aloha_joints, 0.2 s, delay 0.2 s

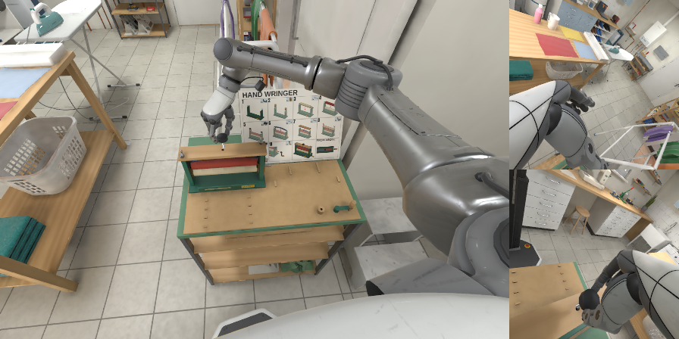R joints 71 36 -62 73 113 -79 -73, 670 -79 250, 0 -1 -100, -47 88 -1, 17, tips 15 29 134, 17 75 135, 7 48 68, -11 47 60. L joints 65 82 -22 120 -107 80 -40, 591 239 643, 61 -69 -39, -58 -72 37, 104, tips 9 10 133, 25 -112 135, 6 -113 135, -11 -113 131. Torso joints 883. Base. Head -17 52. Camera 129 -21 755, 59 -18 -79, -29 -96 0
[1.128, 1.430, -0.381, 2.091, -1.876, 1.391, -0.707, 1.00, 0.009, 0.010, 0.133, 0.025, -0.112, 0.135, 0.006, -0.113, 0.135, -0.011, -0.113, 0.131, 1.246, 0.629, -1.091, 1.274, 1.965, -1.378, -1.269, 0.16, 0.015, 0.029, 0.134, 0.017, 0.075, 0.135, 0.007, 0.048, 0.068, -0.011, 0.047, 0.060, 0.883, 0.000, 0.000, 0.000, -0.299, 0.902]

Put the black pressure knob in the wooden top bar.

[1.128, 1.431, -0.381, 2.091, -1.876, 1.391, -0.707, 1.00, 0.009, 0.010, 0.133, 0.025, -0.112, 0.135, 0.006, -0.113, 0.135, -0.011, -0.113, 0.131, 1.234, 0.638, -1.093, 1.311, 1.941, -1.343, -1.264, 0.02, 0.015, 0.045, 0.130, 0.019, 0.058, 0.131, 0.007, 0.048, 0.069, -0.011, 0.046, 0.060, 0.883, 0.000, 0.000, 0.000, -0.299, 0.902]
